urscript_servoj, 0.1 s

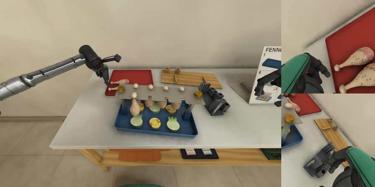R joints 88 113 -64 122 108 -65 -8, 386 -416 210, -1 0 -100, 94 33 -1, 35, tips 15 22 124, 23 72 125, 6 71 125, -10 40 66, -21 39 60. L joints 86 44 -77 90 50 -73 59, 642 198 85, 0 -1 -100, -98 -18 0, 22, tips 15 -21 124, 15 -73 126, 6 -43 74, -10 -41 66, -21 -39 59. Torso joints 211. Base. Head 0 34. Camera 160 0 444, 72 0 -69, 0 -100 0
servoj([1.5399, 1.9646, -1.1109, 2.1285, 1.8768, -1.1318, -0.1452]) # right
rq_move(163) # right
set_thumb([0.015, 0.022, 0.124]) # right
set_index([0.023, 0.072, 0.125]) # right
set_middle([0.006, 0.071, 0.125]) # right
set_ring([-0.010, 0.040, 0.066]) # right
set_little([-0.021, 0.039, 0.060]) # right
servoj([1.5083, 0.7701, -1.3387, 1.5744, 0.8700, -1.2788, 1.0287]) # left
rq_move(195) # left
set_thumb([0.015, -0.021, 0.124]) # left
set_index([0.015, -0.073, 0.126]) # left
set_middle([0.006, -0.043, 0.074]) # left
set_ring([-0.010, -0.041, 0.066]) # left
set_little([-0.021, -0.039, 0.059]) # left
set_torso([0.211])
set_base([0.000, 0.000, 0.0000])
set_head([0.0017, 0.6013])

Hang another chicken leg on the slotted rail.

set_thumb([0.015, 0.021, 0.124]) # right
set_middle([0.006, 0.072, 0.125]) # right
servoj([1.4964, 0.7683, -1.3429, 1.5746, 0.8492, -1.2735, 1.0527]) # left
set_head([-0.0006, 0.6006])
